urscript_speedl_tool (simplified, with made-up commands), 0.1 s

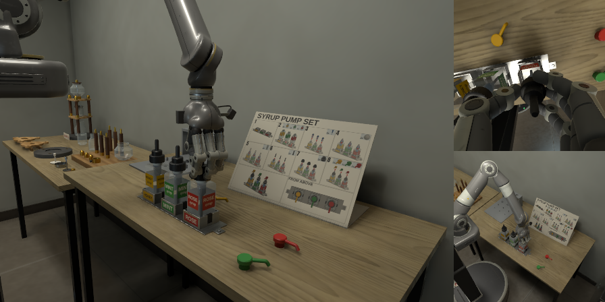R -60 230 759, 1 100 0, 51 -1 -86, 39, tips 0 -25 175, 30 14 174, 0 37 179, -30 18 175. Base. Camera 381, 1 23 97, 100 -3 0

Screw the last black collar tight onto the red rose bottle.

speedl(in_tool([-0.002, 0.005, 0.010, 0.06, 0.03, 1.69]), a=5)
rq_move(216)
set_thumb([0.000, 0.000, 0.000])
set_index([0.000, 0.000, 0.000])
set_middle([0.000, 0.000, 0.000])
set_ring([0.000, 0.000, 0.000])
set_base([0.000, 0.000, 0.00])
